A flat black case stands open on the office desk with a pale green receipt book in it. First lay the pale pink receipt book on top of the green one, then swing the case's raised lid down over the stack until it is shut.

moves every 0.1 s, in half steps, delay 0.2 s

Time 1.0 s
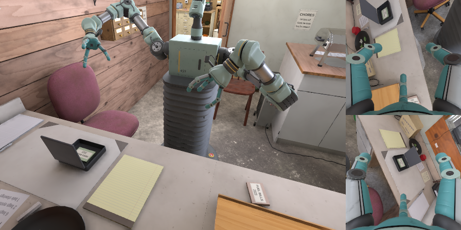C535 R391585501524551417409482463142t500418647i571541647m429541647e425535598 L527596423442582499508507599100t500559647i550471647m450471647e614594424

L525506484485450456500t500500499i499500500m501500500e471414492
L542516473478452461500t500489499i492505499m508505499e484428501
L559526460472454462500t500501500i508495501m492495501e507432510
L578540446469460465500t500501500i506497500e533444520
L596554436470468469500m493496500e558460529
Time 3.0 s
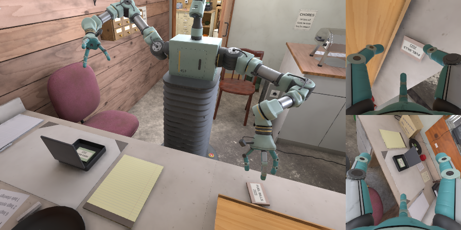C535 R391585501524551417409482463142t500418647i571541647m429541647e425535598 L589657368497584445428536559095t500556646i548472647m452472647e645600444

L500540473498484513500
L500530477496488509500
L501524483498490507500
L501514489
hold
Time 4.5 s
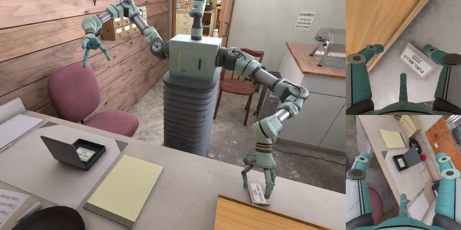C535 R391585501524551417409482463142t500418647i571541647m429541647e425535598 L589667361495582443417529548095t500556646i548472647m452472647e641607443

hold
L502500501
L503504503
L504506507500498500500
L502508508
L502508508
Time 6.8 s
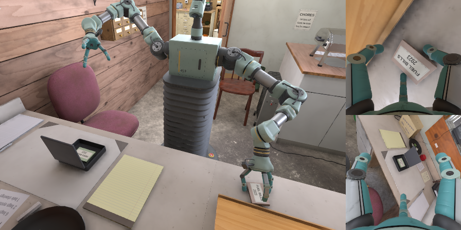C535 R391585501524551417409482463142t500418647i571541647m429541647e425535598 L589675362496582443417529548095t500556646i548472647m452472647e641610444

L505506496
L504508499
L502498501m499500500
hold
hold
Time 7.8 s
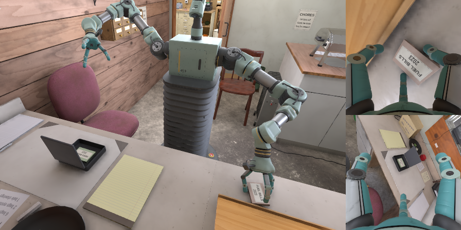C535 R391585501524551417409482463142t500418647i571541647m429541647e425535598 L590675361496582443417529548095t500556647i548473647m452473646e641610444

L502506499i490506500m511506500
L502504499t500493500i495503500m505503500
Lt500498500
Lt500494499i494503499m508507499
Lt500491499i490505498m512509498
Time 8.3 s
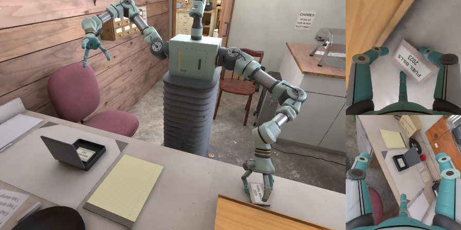C535 R391585501524551417409482463142t500418647i571541647m429541647e425535598 L590675361495582443417528548077t500547647i538478647m460475647e641611444

L502502501m511509498
L501494504t500487498i491505498m514512497
L500478506499502498500m512513497
L488458516498508499500t500487498m512514497
L465440529498518501500m511515497
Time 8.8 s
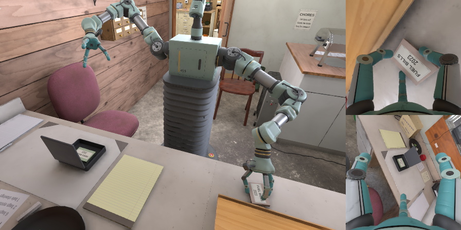C535 R391585501524551417409482463142t500418647i571541647m429541647e425535598 L590675361495582443417528548065t500546647i527484644m463474647e641610444

L438438545500530500500
L413446557500544500500
L400462563500554500500m511516497
L395474562500558500500
L397484560500560500500
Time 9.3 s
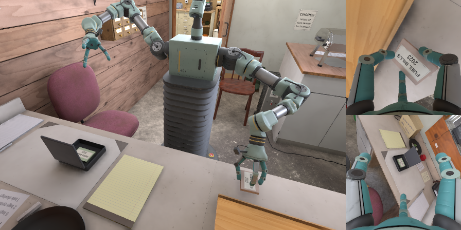C535 R391585501524551417409482463142t500418647i571541647m429541647e425535598 L575663371481582446432529567064t500546647i525485644m463474647e643606444

L399488555501562502500m510517497
L403494553501562502500
L405498551501560502500
L403502552500560500500
L400504550500560500500
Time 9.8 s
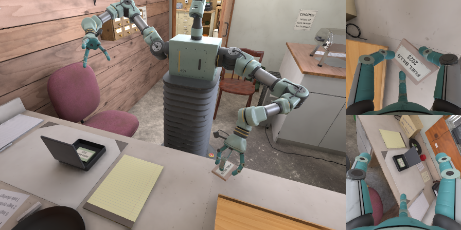C535 R391585501524551417409482463142t500418647i571541647m429541647e425535598 L551662384458582461471529591065t500546647i525485644m462475647e638606440

L399508553500560500500
L401512552500556500500
L406514549500550500500
L419516543500540500500
L433514534501530502500
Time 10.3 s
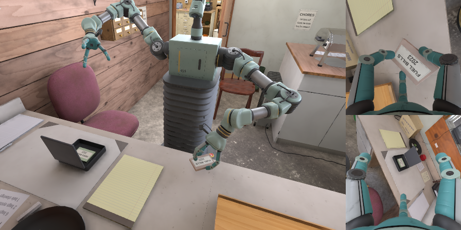C535 R391585501524551417409482463142t500418647i571541647m429541647e425535598 L526665397445582485517529594065t500546647i525485644m462475647e625609432

L448516528501522502500m510517497
L459516523500516500500
L468514520500510500500
L479510514500506500500
hold
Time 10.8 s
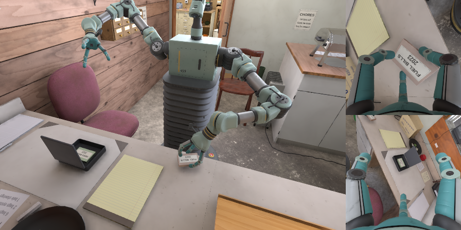C535 R391585501524551417409482463142t500418647i571541647m429541647e425535598 L515668403443582493530529591065t500546647i525485644m461476647e615612428

hold
hold
L502498501
hold
hold
L502498501
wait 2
L497506505
L493516506
L492522507
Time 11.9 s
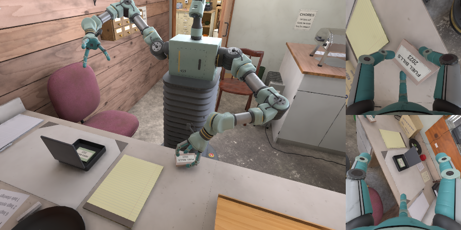C535 R391585501524551417409482463142t500418647i571541647m429541647e425535598 L514669403443582494531529591065t500546647i525485644m461476647e614613428

L495520504
L499516502
L501514504
L503510503
L502506501t500491499m508512498
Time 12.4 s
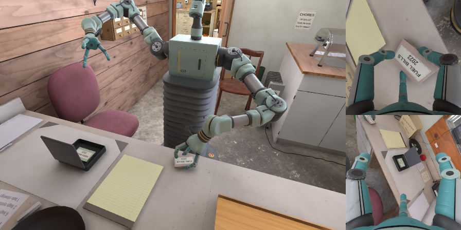C535 R391585501524551417409482463142t500418647i571541647m429541647e425535598 L512675404443582494531529591065t500546647i525485644m461476647e613616428

Lt500497500m503504500
Lt500501500i501500500m499500500
Lt500502500i502499500m498499500
L502498501t500504500i503498500m497499500
Lt500505500i504497500m497499500
Lt500508500i515491502m494498500
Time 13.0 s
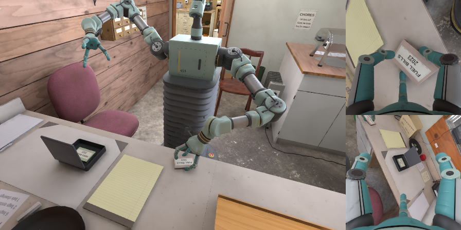C535 R391585501524551417409482463142t500418647i571541647m429541647e425535598 L512675404443582494531529591069t500547647i527484644m458474647e612616428

Lt500509500i515491502m493498499
Lt500509500i513493502m493499499
R504498499498500501500t500504500i497498500m503498500 L502498501t500509500i509496501m493499499
R508510491493502504500t500505500i496498500m504498500 L502490501t500518499i512493500m486494499
R515524479485504506500i496498500m504498500 L503478503t500528497i518490500m478489498
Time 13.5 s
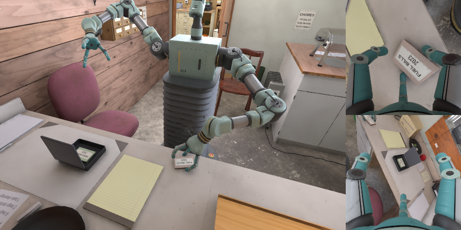C535 R391585501524551417409482463142t500418647i571541647m429541647e425535598 L512675404443582494531529591089t500554647i542475646m453472646e612616428

R524546460480506510500t500504500i496498500m504498500 L505458503t500526496m477488497
R531564443479506513500t500503500i497498500m503498500 L511440501500498500500t500506500m491495500
R540580424481506514500t500503500i497498500m503498500 L530426497500490500500t500492502m504501501
R545588412486506515500t500502501i496498501m504498501 L553420495500484500500m509504502
R551592406493504512500t500508502i488493503m512493503 L579426491500476500500t500493501
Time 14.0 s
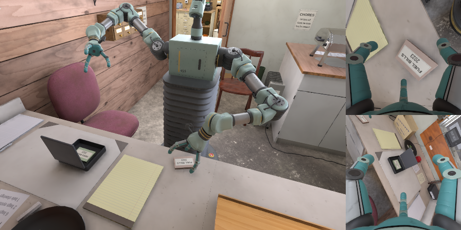C535 R394595492518541411409472469132t500426647i564537647m436537647e418548601 L513667404443582493530528591137t500580645i560465647m430461645e615611427

R553594405498504513500t500501500i498499500m502499500 L597438490501472502500
R556594406501502510500t500506501i492495501m508495501 L610450491501470502500t500499500
R556592408502502508500t500496499i507504498m493504498 L612456490500468500500
R561592409504504505500t500497499 L612458490500468500500
R565592410503506503500i507504498m493504498 L609458489500470500500
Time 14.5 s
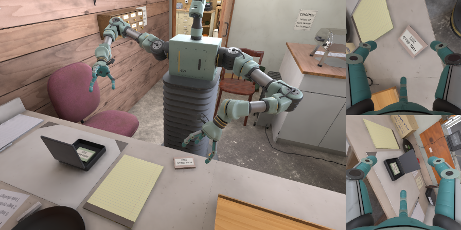C535 R407619468512539409412462472117t500431648i556533648m444533648e400568587 L535652402446582481509529595126t500571647i561465647m438464646e634602436

R570588411502508501500 L601460489500474500500
R577584413502508501500 L591466492500480500500
R587574414507506502500 L569474494500486500500
R596564415510502505500 L549480496
R605548419516494512500 L527488498
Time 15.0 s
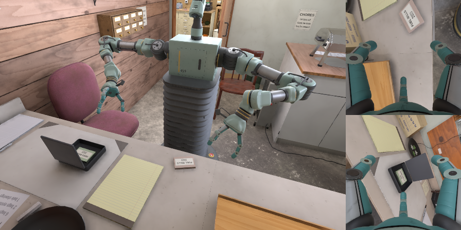C535 R421637449508540409411462475130t500427647i563536647m437536647e389595562 L556645399450582471491529595126t500571647i561465647m438464646e649596448

R615534424520486519500
R620516431523476529500
R619504442524466539500
R607494454523460543500
R596488464520458546500
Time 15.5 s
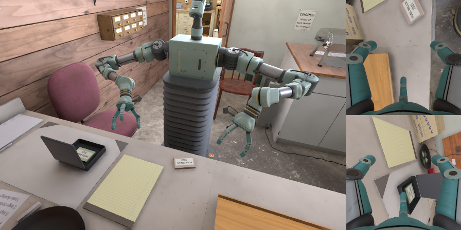C535 R446647431510554416420454462130t500427647i563537647m437537647e393613528 L561643398451582470490528595126t500571647i561465647m438464646e651595450

R583484469518456547500e536462375
R573484472516456547500e537452385
R567484474515456545500
R565488475514456546500
R565490473512454547500
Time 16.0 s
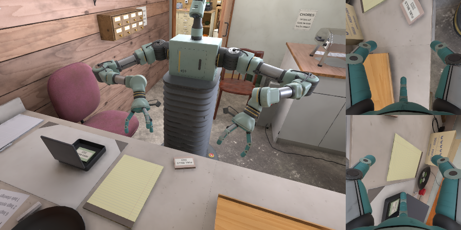C535 R468645423513571431463439430130t500427647i563537647m437537647e401605500 L561643398451582470490529595126t500571647i561465647m438464646e651595450

R566492470509454545500
R569496465507452544500
R575504463505452544500
R580514462502450543500
R587522462500450542500
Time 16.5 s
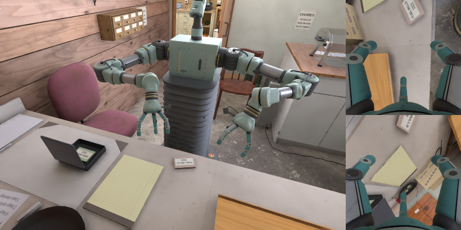C535 R484645415509580440514440422130t500427647i563537647m437537647e415596479 L561643398451582470490529595126t500571647i561465647m438464646e651595450

R587532464495448541500
R587540468493448540500
R580548474492448538500
R572552481494450537500
R559552487496454535500
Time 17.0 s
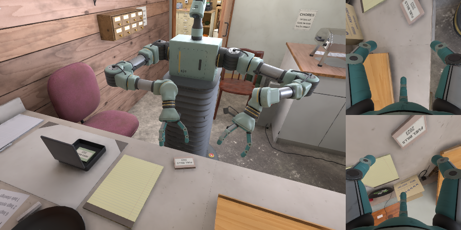C535 R504653406507581441562451439130t500427647i563537647m437537647e434598465 L561643398451582470490528595126t500571647i561465647m438464646e651595450

R545550491496460530500
R531542493497468524500
R524538495497474520500
R515528495498482513500
R510520499501488510500
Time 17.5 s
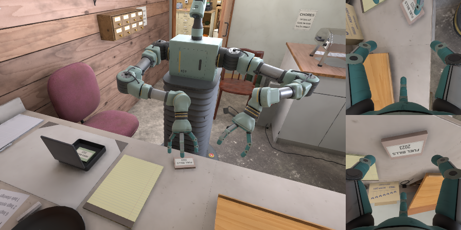C535 R514664404506581441585466461130t500427647i563537647m437537647e445603460 L561643398451582470490528595126t500571647i561465647m438464646e651595450

R506510500
R502502501501498502500
hold
hold
hold
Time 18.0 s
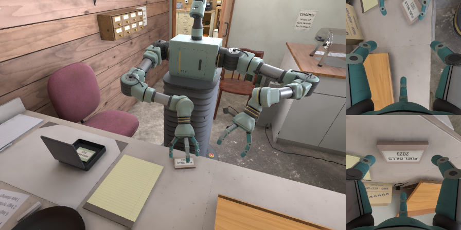C535 R516667403505581442590471468130t500427647i563537647m437537647e448604460 L561643398451582470490528595126t500571647i561465647m438464646e651595450

hold
hold
R499496504 L497496503
R497494505
hold
L497496503
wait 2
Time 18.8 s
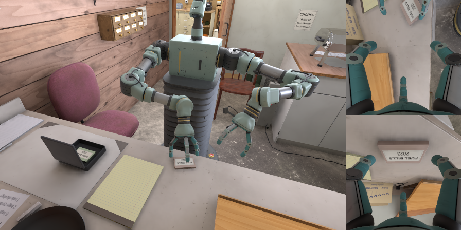C535 R516667403505581442590471467130t500427647i563537647m437537647e448604460 L560643398451582470490529595126t500571647i561465647m438464646e651595450

hold
R499500502
R499504502500498500500
R499508502
R499510502
R499510504
R501508504
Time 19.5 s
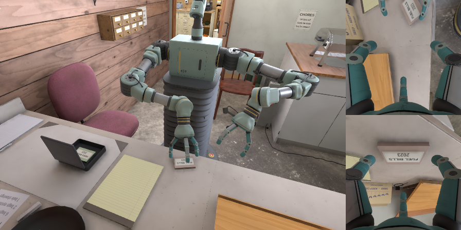C535 R515669403506581442590471468130t500427647i563537647m437537647e447605460 L560643398451582470490528595126t500571647i561465647m438464646e651595450

R501508502
R499508502
R499510502
R499508502
R499508502
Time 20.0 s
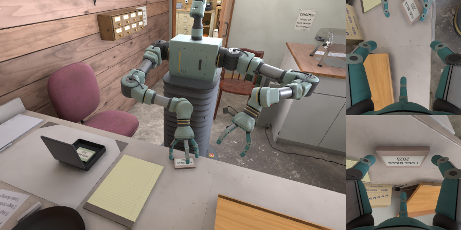C535 R516671403506581442590471468130t500427647i563537647m437537647e448607460 L560643398451582470490528595126t500571647i561465647m438464646e651595450

R499508502
R499510502
R499510502
R499506502
R499496502
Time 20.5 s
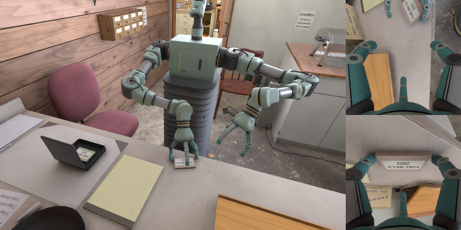C535 R516674403506581442590471468130t500427647i563537646m437537647e448608461 L560643398451582470490529595126t500571647i561465647m438464646e651595450

hold
hold
hold
hold
hold
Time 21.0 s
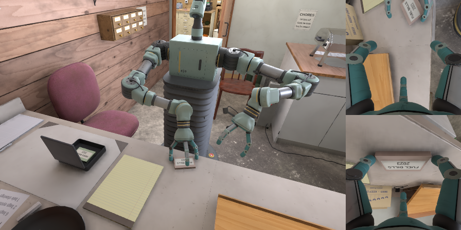C535 R516673403506581442590471468130t500427647i563537646m437537647e448608461 L560643398451582470490528595126t500571647i561465647m438464646e651595450

R499502502t500508500i493496500m507496500
R499506502t500512500i489494500m511494500
Ri489494500m510494500
Rt500507500i495497500m504497500
Rt500494500i501499500m504497500
R501500504499498498500t500497501i497496501
Rt500501501i490492501m508496500
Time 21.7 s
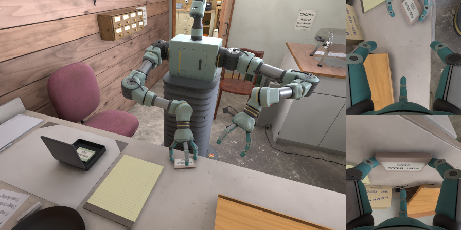C535 R515674403505581442590471468111t500436647i555534646m447530647e448609461 L560643398451582470490529595126t500571647i561465647m438464646e651595450

R499502502t500507501i485491501m512493500
Rt500509501i486491501m512494501
R499500502t500513500i485488499m512493499
R497484503t500514500i486486499m509495499
R493466504499502498500i488485499
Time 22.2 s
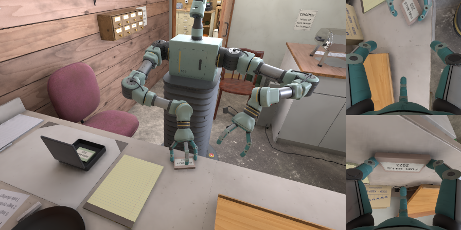C535 R516674403506581442591472469097t500435647i550534647m461523647e448609461 L560643398451582470490529595126t500571647i561465647m438464646e651595450

R478438504i490483499
R460422507498504499500
R429418508498508499500
R401424512498510501500i489482500
R379440515500512500500
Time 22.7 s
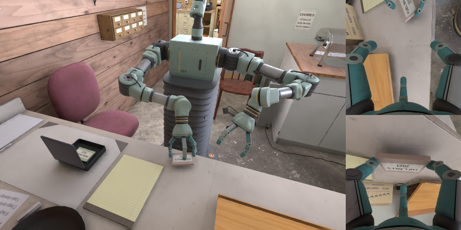C535 R511664404505581441590470468093t500436647i550534646m467519646e441600462 L560643398451582470490528595126t500571647i561465647m438464646e651595450

R370452517498514501500
R366464519498516501500i488481499
R364472519498516501500
R362478520498516501500
R362484520498516501500
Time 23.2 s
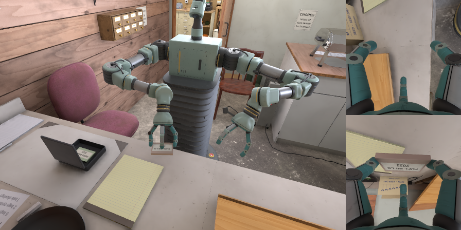C535 R483652407499580440586470459093t500435647i551533646m467519646e419592475 L560643398451582470490528595126t500571647i561465647m438464646e651595450

R362486520498516501500e428486580
R362490520498516501500
R361492522498516501500t499513501i489481499
R361492522498518501500
R361494524496518501500
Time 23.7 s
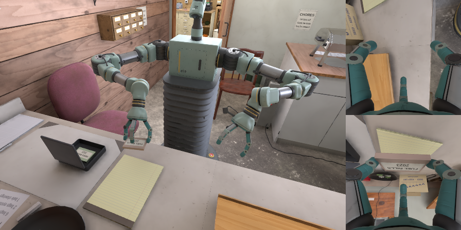C535 R451649411491579439580470449093t500435647i551533646m467519646e402590494 L560643398451582470490528595126t500571647i561465647m438464646e651595450

R363496524496516501500
R364500525498514501500
R367500524498514501500
R382500524498512501500e478496561
R398500522498510501500
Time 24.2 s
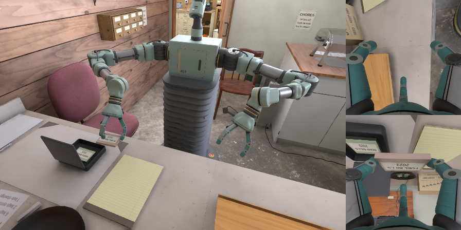C535 R419649416483578439573469440094t500435647i553532646m467519646e393591513 L560643398451582470490529595126t500571647i561465647m438464646e651595450

R416500518
R430502516500504500500
R446500514498504501500
R456500513
R467500510
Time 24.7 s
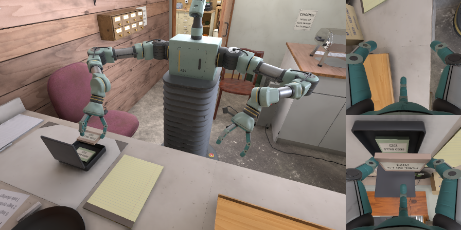C535 R398650420480577440570468436094t500435647i553532646m467519646e390590522 L560643398451582470490528595126t500571647i561465647m438464646e651594450

R473498508501502502500
R485498506
hold
hold
hold
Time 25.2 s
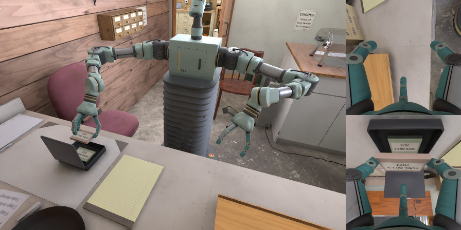C535 R391650421478577440569469435094t500435647i553532646m467519646e390590524 L560643398451582470490529595126t500571647i561465647m438464646e651594450

Rt499513501i487483500
Rt499513501
R502496501t499513501
R504496501t499513501
Rt499513501
Rt499513501
Rt499513501
R501498502499500498500t499513501
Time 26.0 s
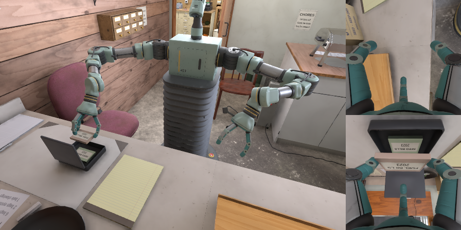C535 R392650421478577440569469435094t500435647i553532646m467519646e390590524 L560643398451582470490529595126t500571647i561465647m438464646e651594450

Rt499513501
R498502494t499513501
R497512482500498500500t499513501
R497528468t499513501
R494548460500496500500t499513501
R493558462500496500500t499513501
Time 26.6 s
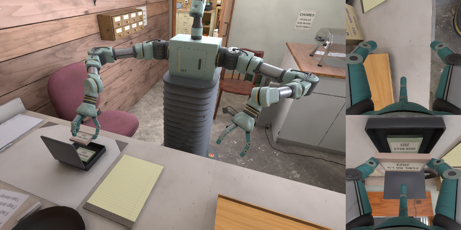C535 R391654417479577440569468435094t500435647i553532646m467519646e390592521 L560643398451582470490529595126t500571647i561465647m438464646e651594450

R495558474t499513501
R498548486499498502500t499513501
R501536496t499513501
R500526500t499513501
R500516500t499513501
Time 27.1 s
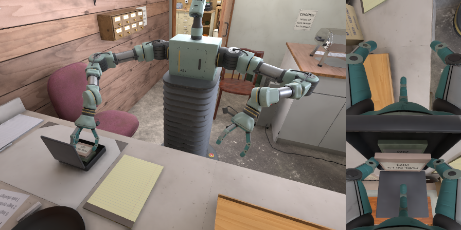C535 R390665412480577439571468437094t500435647i553532646m467519646e393598515 L560643398451582470490528595126t500571647i561465647m438464646e651594450

R500512500t499513501
R501508502t499513501
R501504502t499507501i493492501
Rt500499500i500500501
R502496501t500498500i501501500m499501500
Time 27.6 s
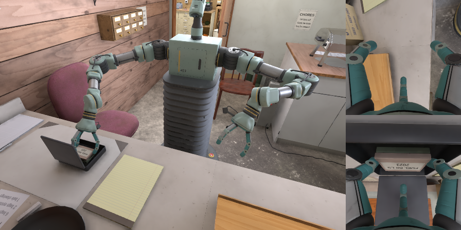C535 R390669412480577439571468437094t500435647i553532646m467519646e394600514 L560643398451582470490529595126t500571647i561465647m438464646e651594450

Rt500497500i502501500m497502500
Rt500497500i503501500m496502500
R501496502t500494500i507503500m489506501
Rt500494500i508504500m479512501
Rt500499500i504502500m479512501
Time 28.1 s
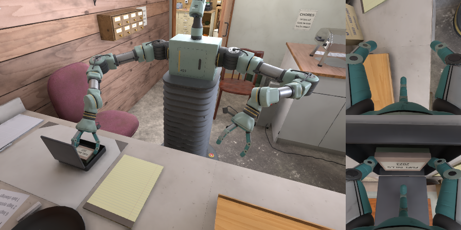C535 R390669412480577439571468437104t500430647i558534647m462522646e394600514 L560643398451582470490529595126t500571647i561465647m438464646e651594450

Rt500504500i500499500
Rt500505500i497497500
R501496504m498501499
R501486504
R501470504t500506500i497498500m502499500
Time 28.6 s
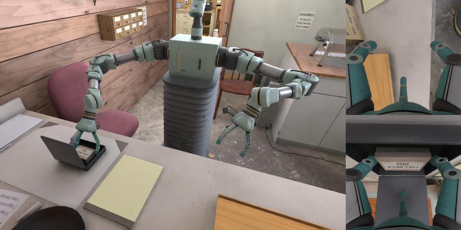C535 R390668412480577439571468437120t500432647i560534647m442534647e394600514 L560643398451582470490529595126t500571647i561465647m438464646e651594450

R501450504t500512500i490494500m509495500e495472504
R501434504502500499500i490494500m510494500e494462502
R500416500t500508500i490494500m510494500e496454499
R498400492504502499500t500504500i490494500m510494500
R495390485505502496500t500504500i490494500m510494500
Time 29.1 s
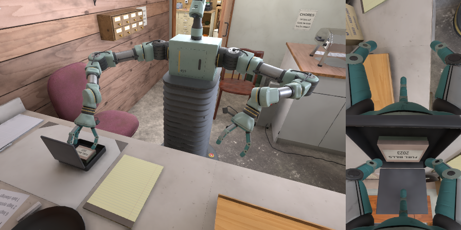C535 R390658412480577440571469436097t500443647i550528647m451528647e392593515 L560643398451582470490529595126t500571647i561465647m438464646e651595450

R493392477505502496500t500505500i491495500m504498500
R487406464504502499500t500507500i496498500m504498500
R483426449504502499500t500508500i497499500m503498500
R479458437t500499500i496498500m504498500
R479488435t500503500i492495499m509495499
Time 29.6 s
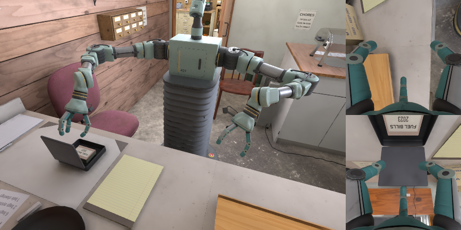C535 R388636405480580443569470434077t500452647i540523647m460523647e394583510 L560643398451582470490529595126t500571647i561465647m438464646e651594450

R483518449t500501500i499499500m501499500
R487534464t500507499i496497499m505497499
R493542483t500503500i504502500m497502500
R496542495i503502500
R499538502
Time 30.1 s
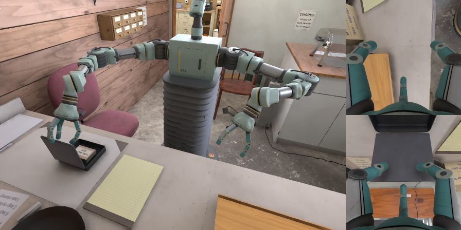C535 R384639394481580443569470434066t500456646i535520646m465520646e400586498 L560643398451582470490528595126t500571647i561465647m438464646e651594450

R501530504
R504518505
R503508503
hold
hold
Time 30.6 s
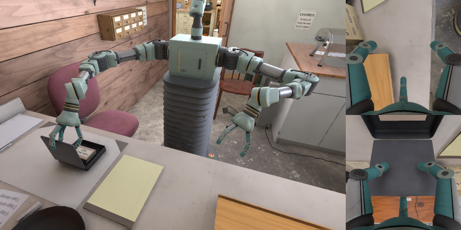C535 R384646394481580443569470434071t500456647i538522646m462522646e400589498 L560643398451582470490529595126t500571647i561465647m438464646e651594450

hold
R506492519
R514490540502500499500e483484528
R522488567504500499500
R529494585506500498500
R532502595508500498500
